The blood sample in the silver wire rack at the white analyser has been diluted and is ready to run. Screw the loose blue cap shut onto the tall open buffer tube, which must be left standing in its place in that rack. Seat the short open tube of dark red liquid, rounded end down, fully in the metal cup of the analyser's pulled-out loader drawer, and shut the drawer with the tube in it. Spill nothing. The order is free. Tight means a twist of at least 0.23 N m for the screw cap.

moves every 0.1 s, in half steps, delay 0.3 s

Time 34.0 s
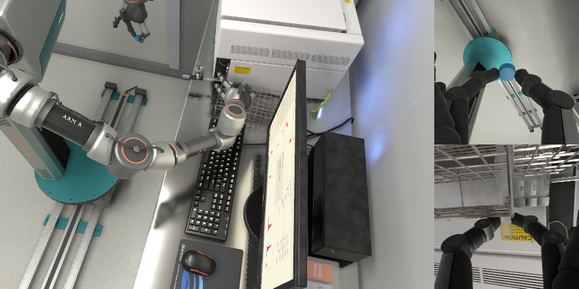C560 R548733445524538590403500526009t500484645i523590639m500511646r477588640e464696350 L453717482499600500576501435018t500519645i523412640m500484646r477412640e460672564

Rt500526486i500495502r500496502
Ri500495502m500462475r500497501 Lt500495498m500505499
hold
Rt500524487r500498501
hold
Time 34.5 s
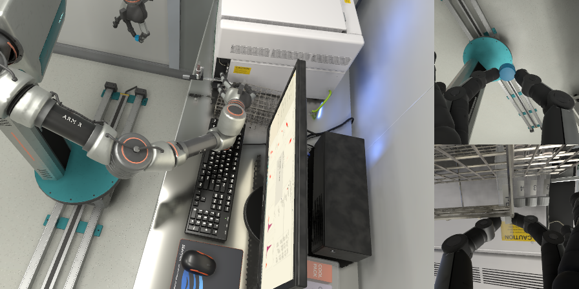C560 R548733445524538590403500526008t500486644i523581643m500511646r477581644e464696350 L453717482499600500576501435018t500519645i523412640m500484646r477412640e460672564

hold
R500482500 L510486482500506500500
R500464500 L523472462500512500500
R500450497 L534462447500516500500e545456449
R500442497 L539454438500518500500m500507498e548446444
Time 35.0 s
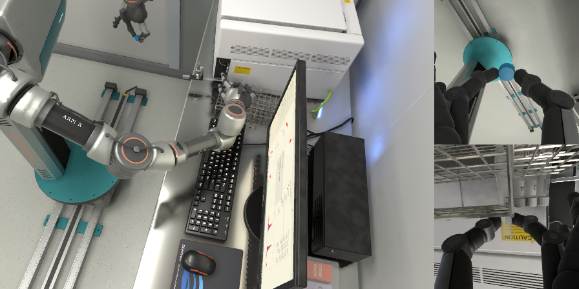C560 R548733445524538590403500526008t500486644i523579644m500511646r477578645e464696350 L453717482499600500576501435018t500519645i523412640m500483647r477412640e460672564

R500438500 L542448433500520500500e546452434
R500436500 L543448431499522499500e540442428
R495442493501496501500 L546448431499522499500i500501500m500508497e533442436
R486452485501492501500 L544448430499522499500m500507498r500501501
R474472472500488500500 L543448428499522499500m500508497e523452432
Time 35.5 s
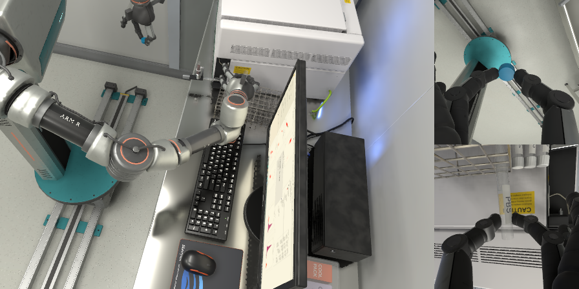C560 R548719445524538589403500526008t500486644i523579644m500511646r477578645e466688345 L462706467499600501565501424018t500518645i523412640m500483647r477412640e471662548

R464490459500484500500 L544450430499522499500t500495499i500501501m500509497r500502501e516438437
R459498453500482500500 L552452431499522499500t500494498i500503502m500510496r500504502
R458500454500482500500 L557458433499522499500t500493498i500505503m500511496r500505503
R461500457500482500500 L565468440499522499500t500492497i500507504m500512495r500506503
R461502457500480500500 L572478447499520499500t500491497i500506503m500513495r500506503
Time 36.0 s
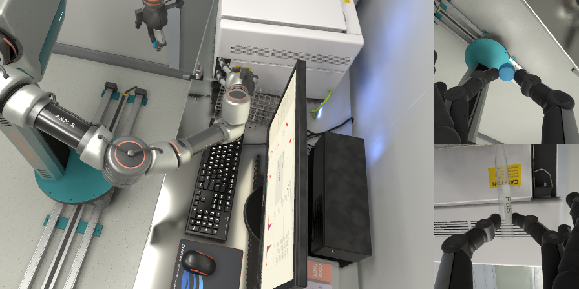C560 R543709439516538591402500518008t500486644i523579644m500511646r477578645e466681337 L474691448499600500547501412018t500519645i523413640m500483647r477413640e479646529

R459500455500480500500 L578490455499518499500i500505502
R459500455501482501500 L581502460500518497500r500503501
R467500462501484501500 L585510466500516497500i500502501r500502501
R473500470500488500500 L585514471499514499500
R485500484500492500500 L580518477499512499500
